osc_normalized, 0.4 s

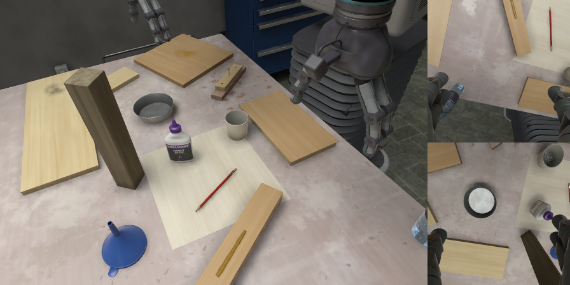R 656 -169 312, 0 0 -100, 0 100 0, 126, tips 0 -75 146, 12 74 147, -12 74 147. L 597 327 311, 0 0 -100, 0 -100 0, 125, tips 0 72 146, 12 -70 147, -12 -70 147. Camera 920 508 612, -37 -60 -71, -81 59 -8

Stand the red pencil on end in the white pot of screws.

[0.000, 0.000, 0.000, 0.000, 0.000, 0.000, -1.00, 0.000, 0.000, 0.000, 0.000, 0.000, 0.000, 0.000, 0.000, 0.000, 0.184, -0.131, -0.114, 0.008, -0.010, 0.042, -0.48, 0.000, -0.055, 0.002, 0.000, 0.088, 0.002, 0.000, 0.088, 0.002]
